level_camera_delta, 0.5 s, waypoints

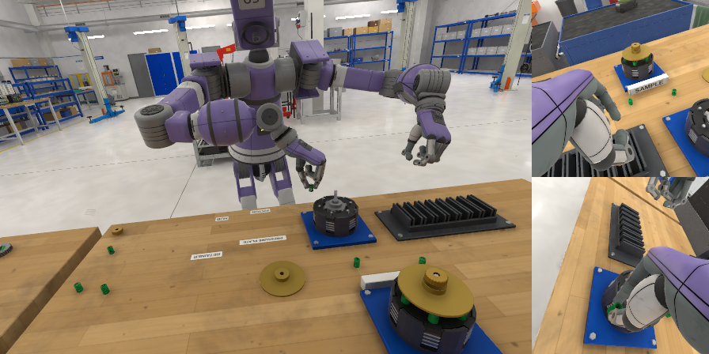R 99 335 660, 0 100 0, 96 0 -27, 1, tips 15 34 125, 17 57 126, 7 44 63, -10 42 56. L 341 273 606, -38 93 -2, -7 0 100, 7, tips 18 -31 106, 18 -63 108, 6 -43 74, -10 -40 66. Base. Camera 440, -4 41 91, 100 9 0

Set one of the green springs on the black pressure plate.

R531470407500519500499t501510497i501490497m500500500r500500500 L500500500500498500500t500500501i500500500m500500499r500500499 B500500500
